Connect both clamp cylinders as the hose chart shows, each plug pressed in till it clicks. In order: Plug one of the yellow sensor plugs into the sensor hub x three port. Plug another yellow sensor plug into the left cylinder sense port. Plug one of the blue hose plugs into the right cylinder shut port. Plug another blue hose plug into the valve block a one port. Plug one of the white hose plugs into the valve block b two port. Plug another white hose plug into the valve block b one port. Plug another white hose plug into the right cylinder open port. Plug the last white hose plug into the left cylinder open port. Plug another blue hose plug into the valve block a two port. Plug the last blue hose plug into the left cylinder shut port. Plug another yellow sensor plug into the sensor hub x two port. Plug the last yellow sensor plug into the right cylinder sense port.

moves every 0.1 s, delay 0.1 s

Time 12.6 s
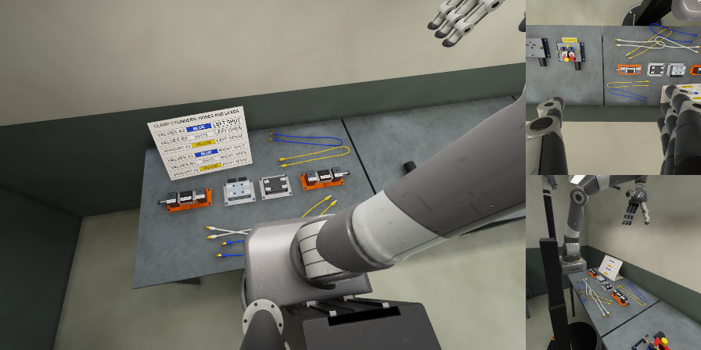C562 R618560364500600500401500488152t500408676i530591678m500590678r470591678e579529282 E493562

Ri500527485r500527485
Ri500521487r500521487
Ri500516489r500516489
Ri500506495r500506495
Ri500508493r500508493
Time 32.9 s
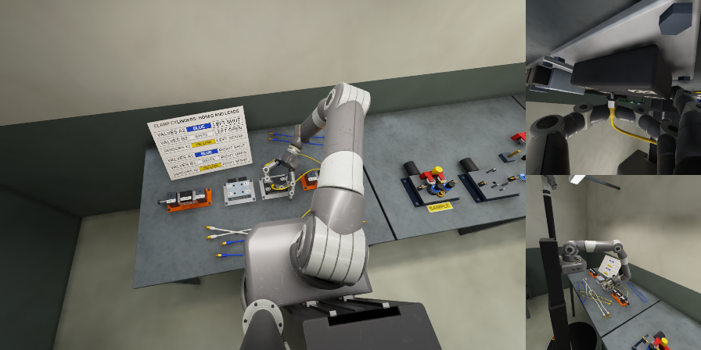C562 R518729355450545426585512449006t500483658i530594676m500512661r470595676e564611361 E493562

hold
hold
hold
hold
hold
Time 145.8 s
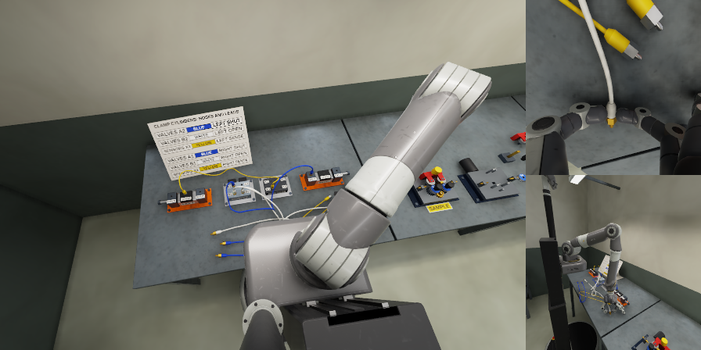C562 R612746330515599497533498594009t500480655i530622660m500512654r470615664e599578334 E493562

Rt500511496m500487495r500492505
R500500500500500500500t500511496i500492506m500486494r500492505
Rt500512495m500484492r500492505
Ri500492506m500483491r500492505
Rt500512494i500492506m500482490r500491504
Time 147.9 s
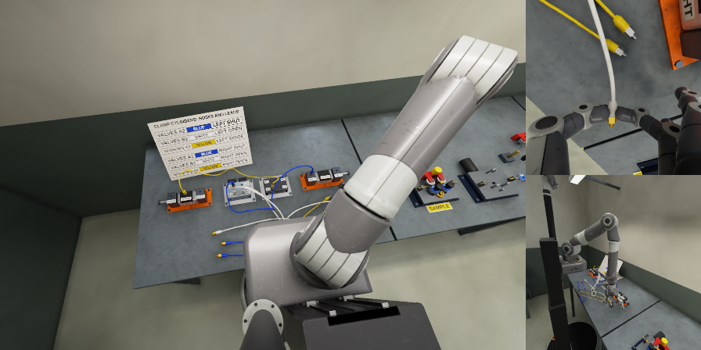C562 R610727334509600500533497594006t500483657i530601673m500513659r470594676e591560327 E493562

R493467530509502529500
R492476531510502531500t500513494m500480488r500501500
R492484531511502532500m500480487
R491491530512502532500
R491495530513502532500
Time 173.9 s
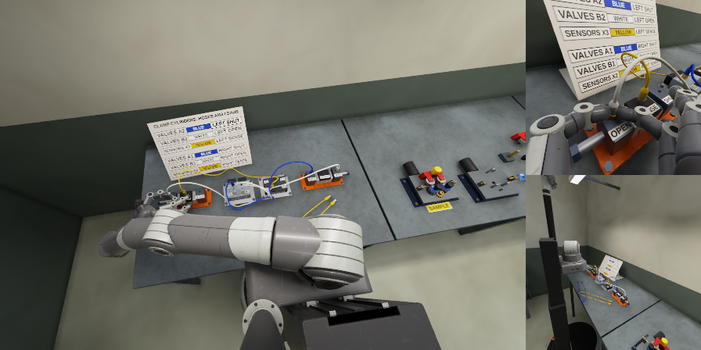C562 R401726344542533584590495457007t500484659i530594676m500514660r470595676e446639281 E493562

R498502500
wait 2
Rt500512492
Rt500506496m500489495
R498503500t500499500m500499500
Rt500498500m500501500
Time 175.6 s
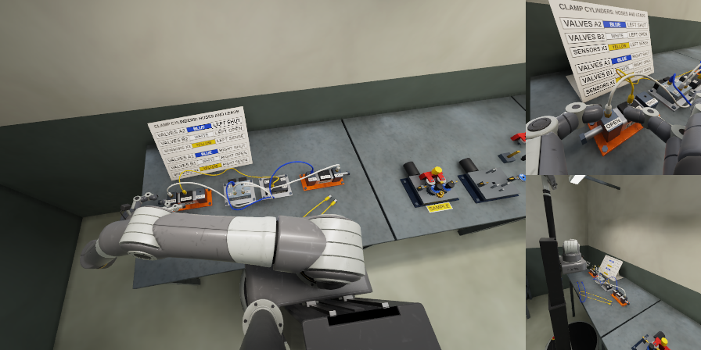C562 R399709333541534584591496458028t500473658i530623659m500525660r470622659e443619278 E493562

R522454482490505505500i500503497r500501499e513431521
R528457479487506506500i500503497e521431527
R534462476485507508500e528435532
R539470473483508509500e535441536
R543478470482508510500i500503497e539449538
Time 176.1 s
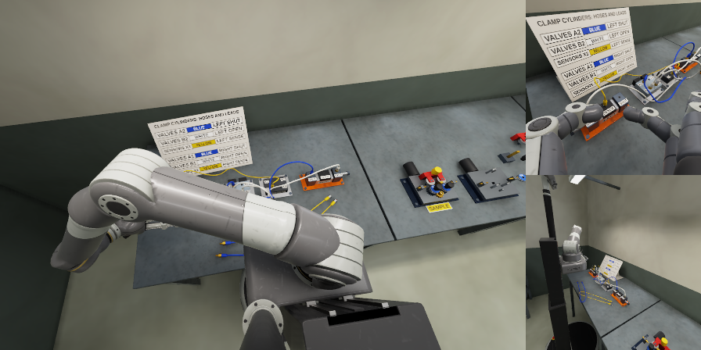C562 R412686321541555573588497453028t500473658i530619662m500524660r470624657e453581290 E493562

R545487468481508511500i500503497
R546495467480508511500i500503497
R546504467480508512500i500503497
R545511467480509513500
R542521470479509514500
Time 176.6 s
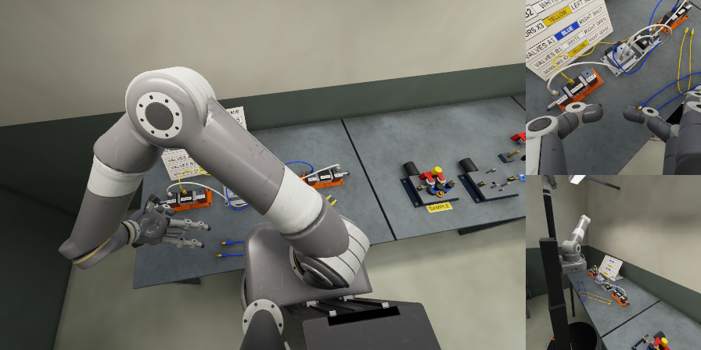C562 R435682303533583545582498443028t500473658i530617664m500524660r470625657e476558310 E493562

R539530473479508515500e540502545
R534537476480507515500i500506495e535512545
R529543479481507515500e528521542
R524548482483507514500e519528538
R520549485485506513500i500505496e513535536
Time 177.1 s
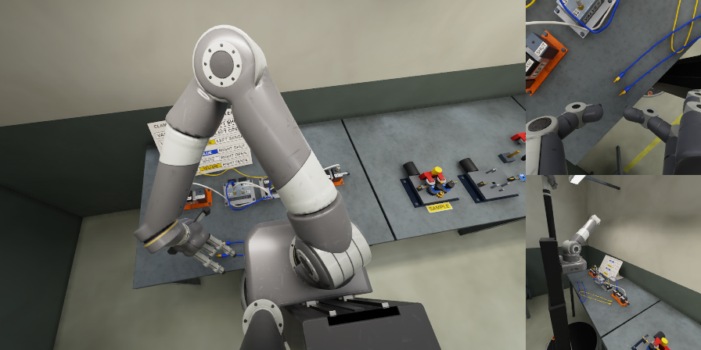C562 R454699288511599510574499433028t500473658i530617664m500524660r470625657e494560330 E493562

R515547487487505512500i500505496e509541534
R512544490489504510500i500505496e509546533
R509541493492502507500i500504496
R506539495495501504500
R503533497498501502500
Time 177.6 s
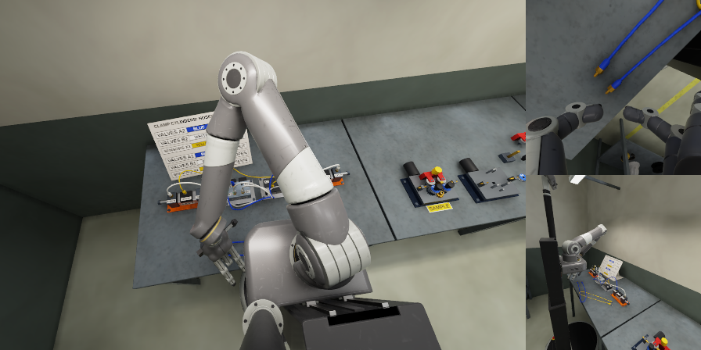C562 R462724281492599490569498427028t500473658i530623659m500524660r470625657e498582347 E493562

R501523499
R501512499
R501504500
hold
hold
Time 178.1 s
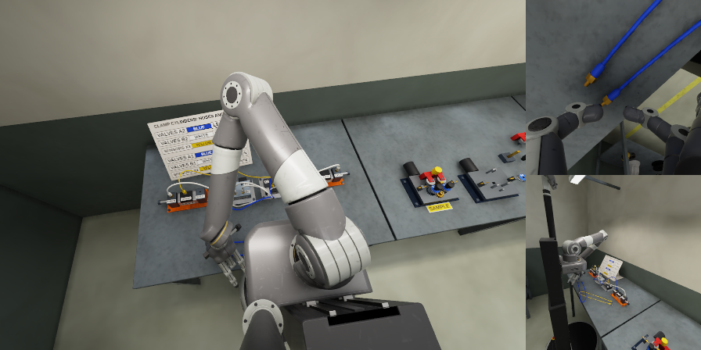C562 R463735280490599488568498427028t500473658i530624657m500524660r470625657e496594350 E493562

R500510500t500498500m500502500
R500519499t500497500m500503500
R500518499
R500513500
R501510499
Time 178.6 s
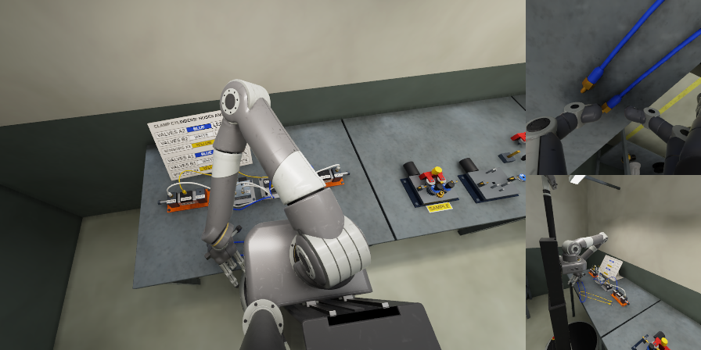C562 R463741280490599488568498427032t500471658i530624657m500527660r470625657e495600351 E493562

R500509500
R500507500
R500504500
R500502500
hold
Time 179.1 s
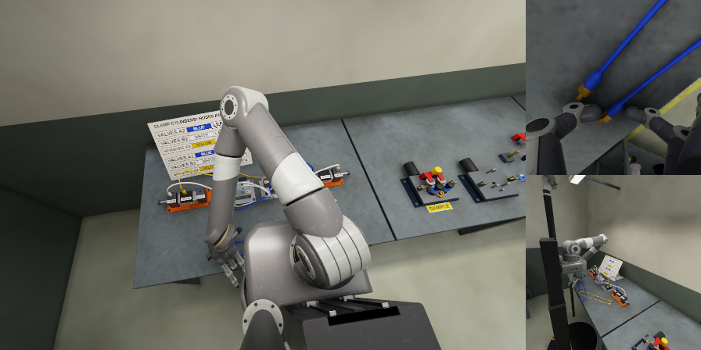C562 R463745280490599488568498427033t500471658i530624657m500527660r470625657e494604351 E493562

hold
Rt500506500m500495500
hold
hold
Rt500503501m500496501
Rm500496501
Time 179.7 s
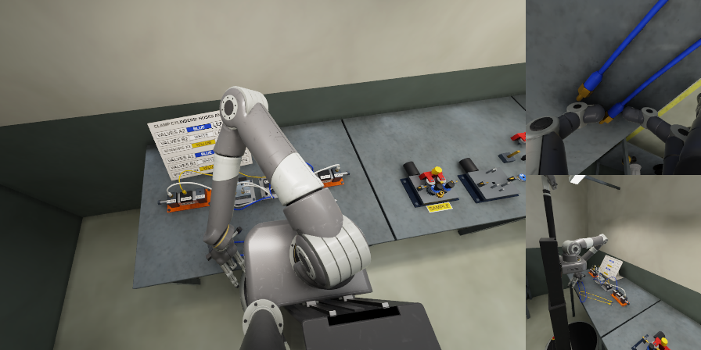C562 R462745280490599488568498427024t500476657i530624657m500523659r470625657e494604351 E493562

Rt500502501m500496501
Rt500503500m500501500
Rt500499500m500499500
Rt500503498i500497503m500492496r500496503
Rt500507496i500493506m500484492r500493506
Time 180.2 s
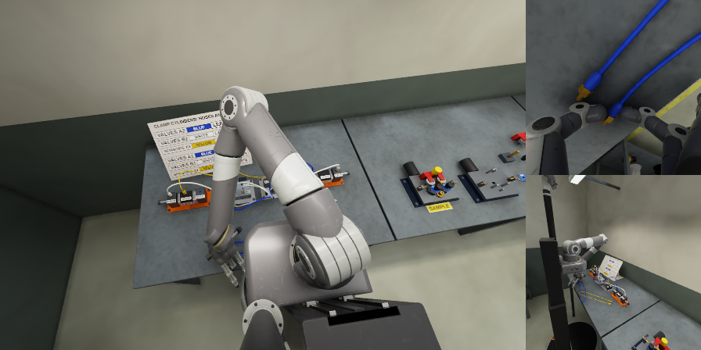C562 R462745280490599488568498427019t500478657i530624657m500520660r470625657e494604351 E493562

Rt500511494i500493506m500481489r500493506
Ri500492506m500487493r500492506
Rt500508497i500492506m500492498r500492506
Rt500504499i500492506m500497501r500492506
Ri500492505r500492505
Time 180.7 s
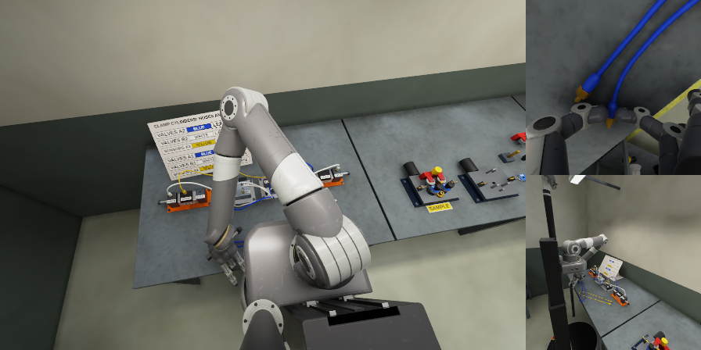C562 R462746280490599488568498427007t500481655i530616664m500512656r470615665e494605351 E493562

Rt500504498i500492505m500494498r500492505
Rt500506497i500492505m500492496r500492505
Rt500507497i500492505m500490495r500492504
Rt500509496i500492505m500487494
Rt500510495m500486492r500496502
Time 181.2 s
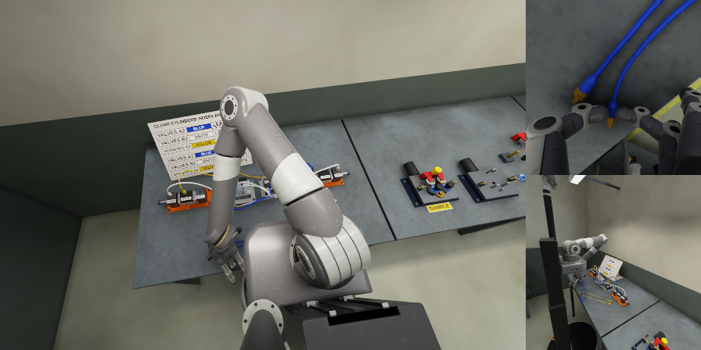C562 R463745280490599488568498427007t500482656i530607670m500512658r470602673e494604351 E493562

Rr500495502
Rt500513494i500494503m500483492
hold
hold
Ri500492504
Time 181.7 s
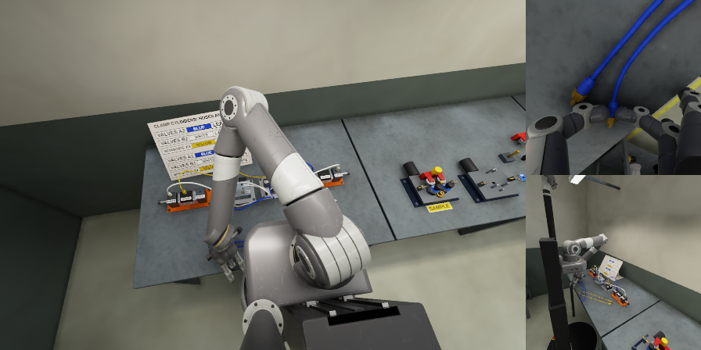C562 R463745280490599488568497427006t500483657i530606671m500512659r470595676e493604351 E493562

hold
hold
R499490501i500491504m500483490
R499477502e507478500
R499461505500500500500i500492504m500482490
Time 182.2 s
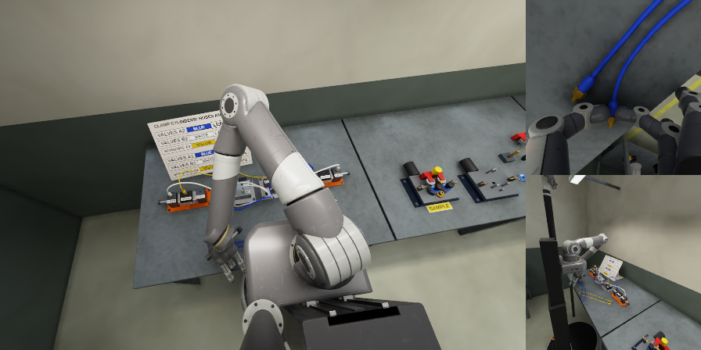C562 R463742280490599488568498426006t500483657i530601673m500512659r470595676e494603351 E493562

R500449508501502499500
R500444512503508497500t500511494i500497502m500484492
R499444514504514494500t500512493m500482490e520440482
R499445517505519492500i500499500e522445481
R500447520505523490500e523452480
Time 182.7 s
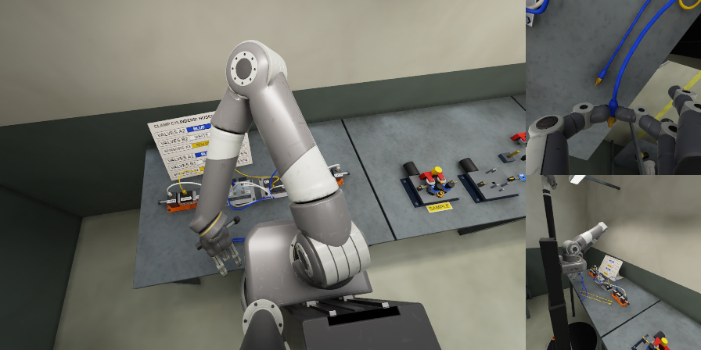C562 R462717285493599493558498419006t500483657i530594677m500512659r470595676e503574346 E493562

R500450522504525488500e523463483
R501454523504526486500e521473487
R502460524502527485500
R503465524501528486500
R503470525500528486500
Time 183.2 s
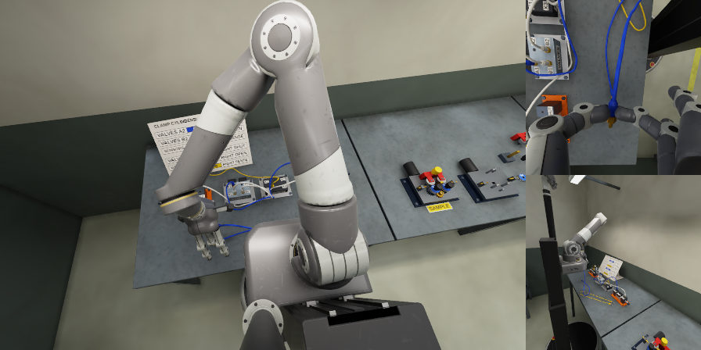C562 R464689299516599498509497400005t500483657i530594676m500512659r470595676e515555337 E493562

R504475525498527485500
R506481527496527485500
R507485528495528486500
R507489529494528487500e508513513
R508492528493527487500e508516516
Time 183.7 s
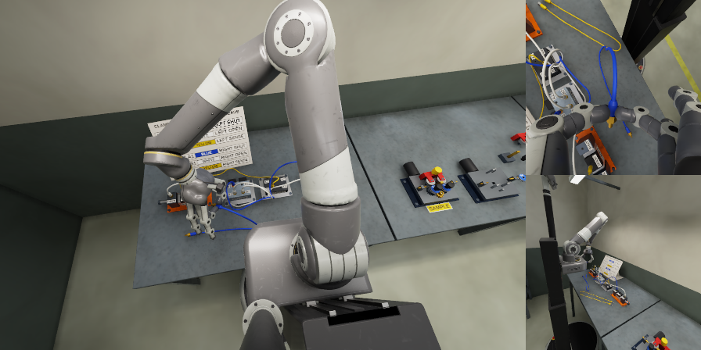C562 R467677313534591478457495410005t500483657i530594676m500512659r470595676e521554338 E493562

R509496529492527488500e510518517
R508500529491527489500
R509503528490527491500
R509506527489527492500t500511493m500485491
R509509527488527493500t500507495i500499501m500490495r500498501
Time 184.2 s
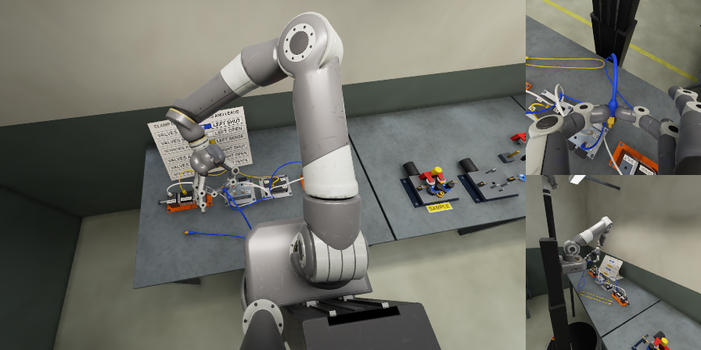C562 R472676327531578446417494444005t500483657i530594676m500512659r470595676e528564347 E493562

R508512526488526495500t500506496m500492496
R508515525487526496500t500505496m500493497r500499500
R508518523487526498500t500506496i500501500m500492496
R507521521487526499500t500507496m500490495r500501499
R507523520487526500500t500508495m500488493e535540512
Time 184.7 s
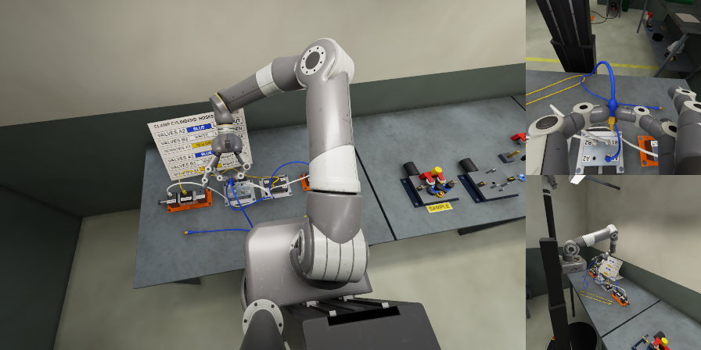C562 R475683340502559419400494493006t500483657i530594677m500513660r470593677e541580356 E493562

R506526519488525502500t500509494m500486492r500501500
R505528519488525503500t500511494m500484491
R505531517489525504500t500512493m500482490
R505535516490525505500
R504538515491524507500t500513492m500480489
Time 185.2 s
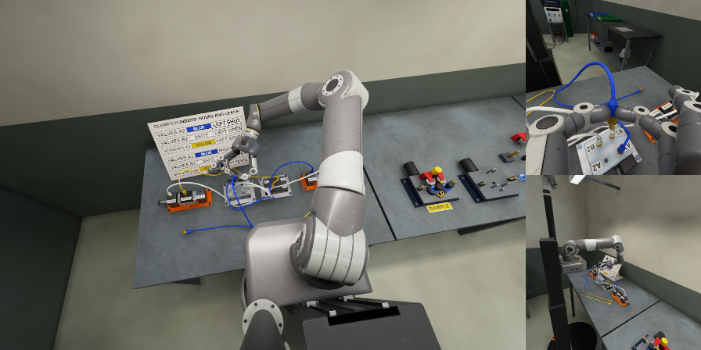C562 R477698351460539417409493541006t500484657i530595677m500512660r470594676e559603361 E493562

R503540513492521507500
R502541510495514504500
R501538507498507502500
R500530503
R500520500
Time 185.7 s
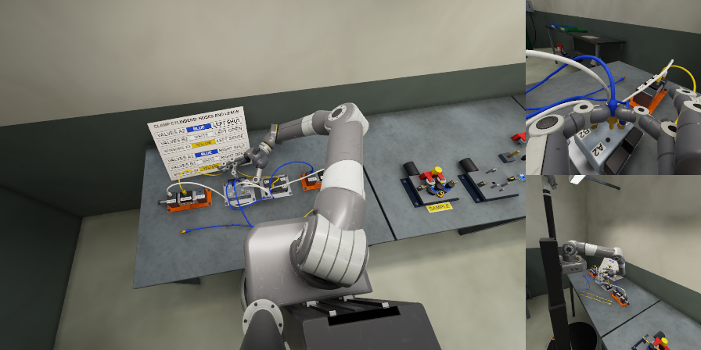C562 R478719357436525427424492564005t500483657i530595677m500512660r470594676e569628359 E493562

R500510500501501500500
Rt500512493i500499500m500482490
Rt500509495i500498500m500488493r500498501
Rt500507497m500491496
Rr500499500
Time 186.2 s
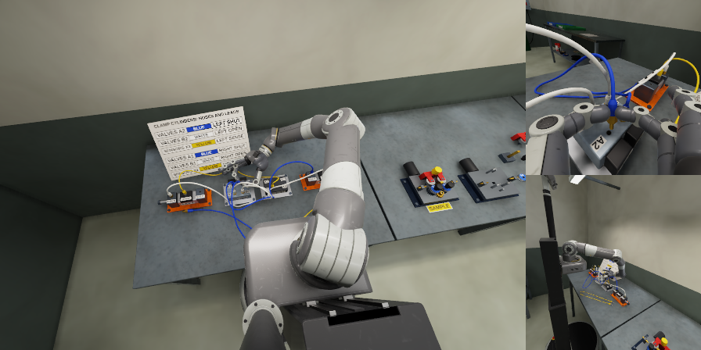C562 R478723357435526428424492565005t500483658i530593677m500512660r470593677e568632358 E493562

Rt500507496i500501500r500501500
Rm500491495
hold
hold
R502504501493500500500
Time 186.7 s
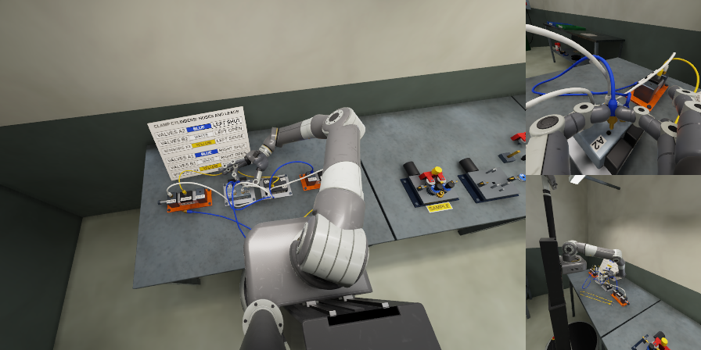C562 R478723357435526428424492565006t500484658i530594677m500512661r470594677e568632358 E493562

R503508503487500501500
R502509502490499501500i500501500m500490494r500500499
R501506501t500508495m500488493
R500505499499500500500i500499500m500489494
R500506499t500506496i500499500m500491495
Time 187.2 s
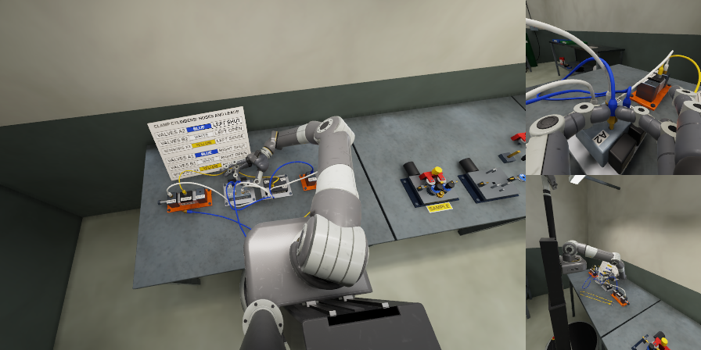C562 R479726358436516425424499565005t500484658i530595677m500512661r470594676e564641358 E493562

R501504501
R503503503t500507495m500490494
R504503504t500509495i500501500m500488493
R504502505t500510494m500486492
R504502505t500511493m500484490
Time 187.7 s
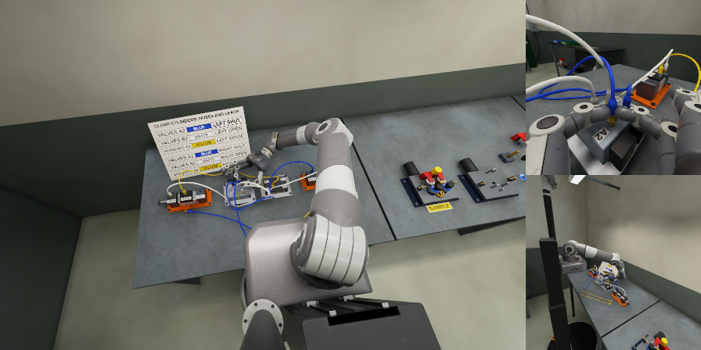C562 R480727359436515425424500565006t500483658i530594677m500512661r470594676e563642358 E493562

R505503505t500512492m500482489
Rt500514491m500480487
hold
hold
hold
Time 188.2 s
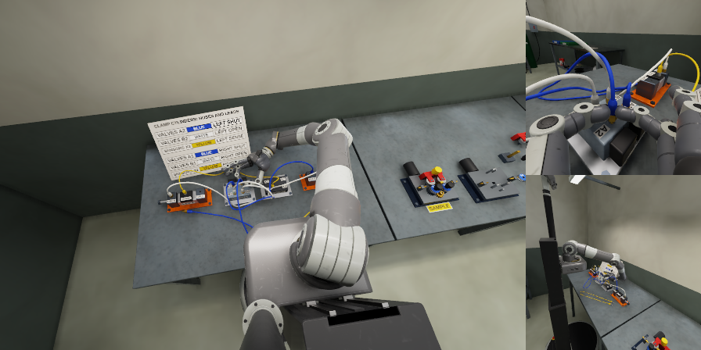C562 R481727360436515425424500565006t500483658i530595677m500513661r470594676e563643358 E493562

R502502503
R502503503
R502504503
R502506503
R502507503
R502508503
R502509502
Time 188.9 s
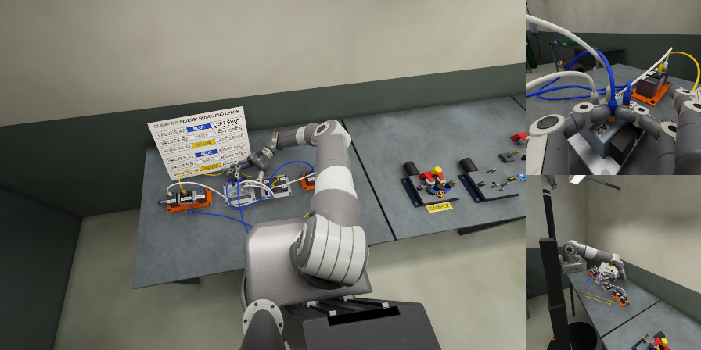C562 R480728360435514425424500565006t500483659i530595677m500513661r470594676e562644358 E493562

R502510502
R502512502
R502511502
R502512502
R502514502
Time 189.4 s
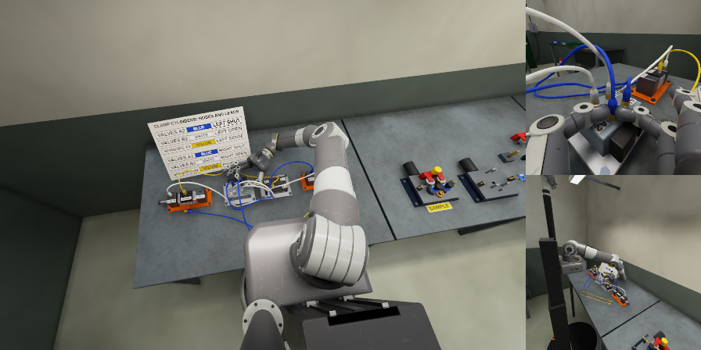C562 R480730360435514425424500565006t500483659i530595677m500512661r470594676e560646358 E493562

hold
hold
R502508501
hold
hold
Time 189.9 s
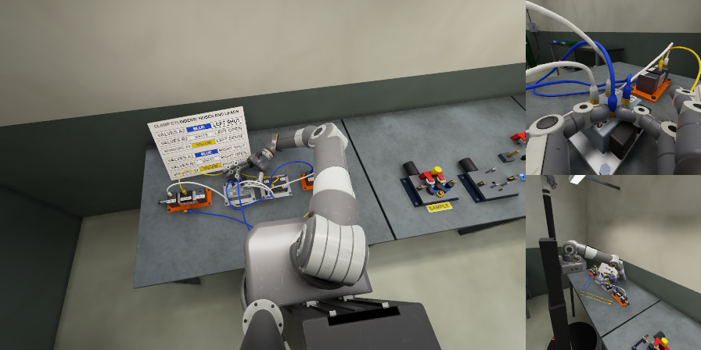C562 R480731360435515425424500565007t500483659i530595677m500513661r470594676e560647357 E493562

R502505501t500507496m500489494
R502503501t500499500m500499500
Rt500498500m500501500
Rt500497500m500503500
R501502500t500496500m500504500
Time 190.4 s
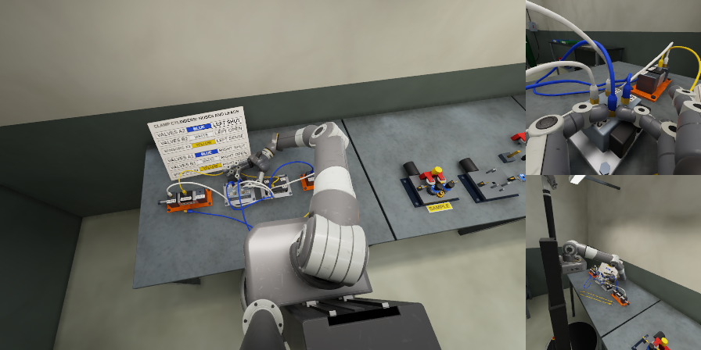C562 R480731360435515425424500565009t500481659i530595677m500513661r470594676e560646357 E493562

R502500500t500492499i500509496m500509499r500509496
R505495502t500489499i500517491m500510499r500519490
R507485504t500489499i500521487m500507499r500518490
R506466505t500496500i500517488r500516489
R503450503t500501500i500511492r500513491
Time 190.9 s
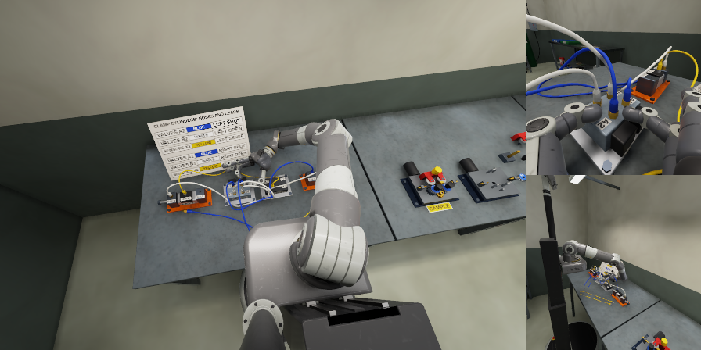C562 R483726361435515425424500565030t500471658i530613667m500524660r470612667e562644357 E493562

R499443499501498500500t500503500i500509493r500510493e518451503
R495442494502496499500t500503500r500506495e515451501
R492443491503493497500i500503497
R491445490505490496500i500502498
R490448490507487495500i500503497
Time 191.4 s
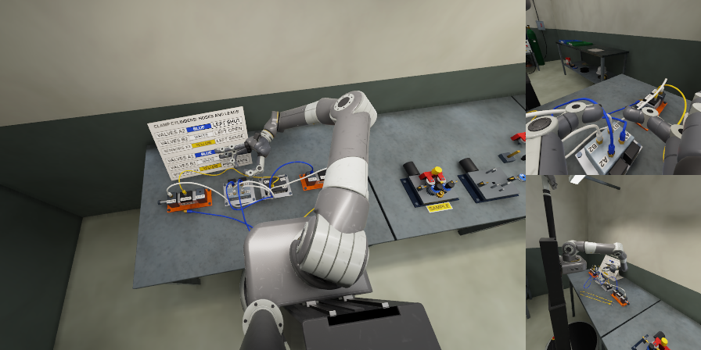C562 R481696359441521422420500560027t500473658i530622659m500524660r470624658e570617359 E493562

R490453489509485495500r500501499
R489458488510483495500
R489462487511482495500
R488467487512481496500
R488472487514479496500
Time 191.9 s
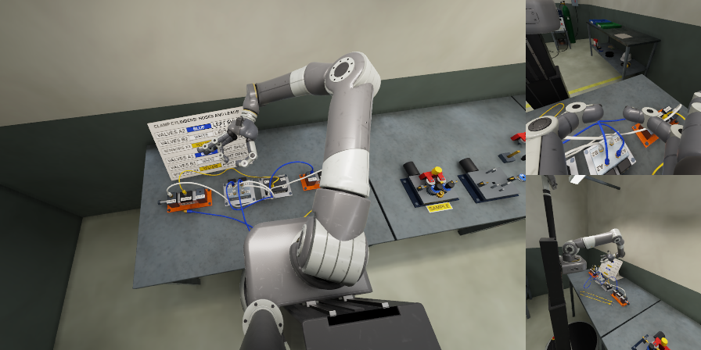C562 R476672352469542415406499534027t500473658i530622659m500524660r470625657e559589357 E493562

R488478486515478497500
R488483485516477498500
R488490485517476500500
R488495485518476501500
R488501485518476503500
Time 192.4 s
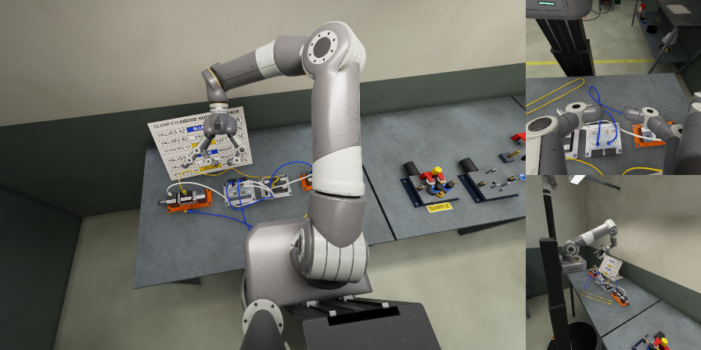C562 R470664345506568427400499491027t500473658i530622659m500524660r470625657e542570351 E493562

R489506486517475505500
R489512486517475506500
R489518486517476508500e487486489
R489524485516476510500
R490530486515476511500
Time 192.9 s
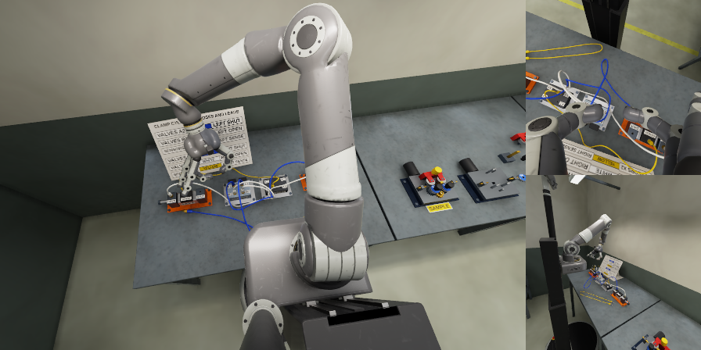C562 R464671338524589460416499446027t500473658i530622659m500524660r470625657e530559344 E493562

R490536487514476513500
R489541487513476514500
R490547487511477515500e493508504
R491551487509477516500e493513508
R492554488508478517500e489516509
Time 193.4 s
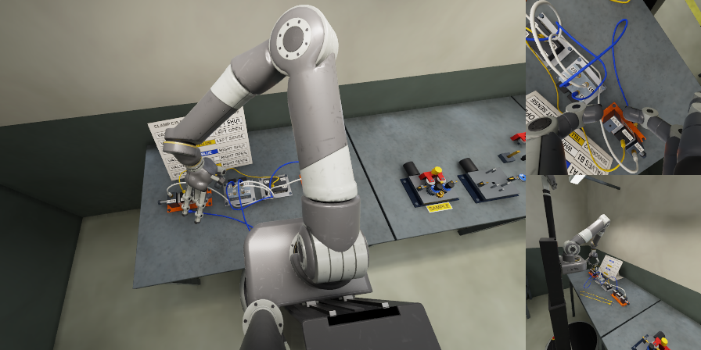C562 R458694331512599492449499414027t500473658i530622659m500524660r470625657e524559343 E493562

R492554489506479517500e485519510
R493552490504481515500e484524512
R495550492503484513500e481526510
R497546494502490509500e477526506
R499540496501496505500e482529508
